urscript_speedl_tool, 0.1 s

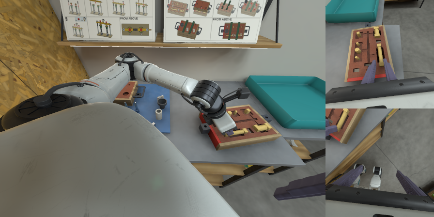R 303 301 -22, 0 100 0, 61 0 -79, 128. L 271 385 258, 61 79 10, 17 0 -99, 28. Base. Head 52 46. Camera 467, 0 71 70, 100 0 0

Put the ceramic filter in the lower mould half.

speedl(in_tool([0.000, 0.000, 0.000, 0.00, 0.00, 0.00]), a=5) # right
rq_move(0) # right
speedl(in_tool([-0.065, -0.156, -0.128, 0.09, -0.23, -0.12]), a=5) # left
rq_move(209) # left
set_base([0.000, 0.000, 0.00])
set_head([0.00, 0.00])
